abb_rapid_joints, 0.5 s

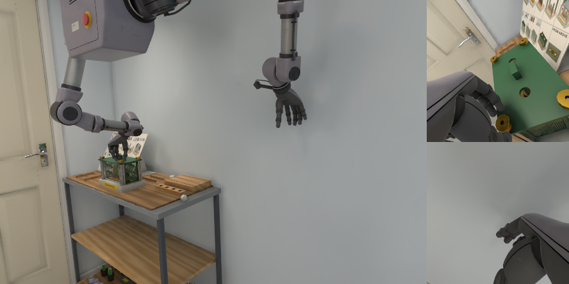R joints -65 130 103 -25 -23 153, 487 -387 366, 0 0 -100, 100 0 0, 96, tips 15 -12 123, 26 105 124, 5 106 125, -16 106 122, -40 102 103. L joints -22 7 100 -29 -89 109, 238 416 189, 1 -1 -100, 23 -97 1, 33, tips 15 -23 124, 23 -71 126, 5 -70 125, -11 -40 66, -27 -38 59. Torso joints 785. Base. Camera -472 -865 453, 74 66 -14, 66 -75 -4
T_ROB_R: MoveAbsJ [-65.0,129.8,102.8,-24.7,-22.5,153.4], vmax, fine, tool0;
T_ROB_R: g_MoveTo 96.0;
T_ROB_R: Set_thumb [15.0,-12.1,123.1];
T_ROB_R: Set_index [25.9,105.4,124.4];
T_ROB_R: Set_middle [5.0,106.3,125.3];
T_ROB_R: Set_ring [-16.1,106.2,121.7];
T_ROB_R: Set_little [-39.7,102.0,103.2];
T_ROB_L: MoveAbsJ [-21.8,6.9,100.4,-28.8,-89.2,108.7], vmax, fine, tool0;
T_ROB_L: g_MoveTo 32.9;
T_ROB_L: Set_thumb [14.7,-22.6,124.2];
T_ROB_L: Set_index [22.6,-70.6,125.7];
T_ROB_L: Set_middle [5.0,-70.4,125.4];
T_ROB_L: Set_ring [-11.3,-40.4,65.8];
T_ROB_L: Set_little [-27.0,-37.6,59.3];
Set_torso [785.5];
Set_base [0.0,0.0,0.0];

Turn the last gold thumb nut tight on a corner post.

T_ROB_R: MoveAbsJ [-65.0,129.8,102.8,-24.7,-22.4,153.4], vmax, fine, tool0;
T_ROB_L: MoveAbsJ [-15.9,6.7,94.5,-25.0,-98.5,121.6], vmax, fine, tool0;
T_ROB_L: g_MoveTo 21.0;
T_ROB_L: Set_thumb [14.7,-30.8,124.2];
T_ROB_L: Set_index [22.2,-67.1,125.1];
T_ROB_L: Set_middle [5.0,-66.4,124.4];
T_ROB_L: Set_ring [-11.5,-40.4,65.9];
T_ROB_L: Set_little [-27.1,-37.6,59.4];
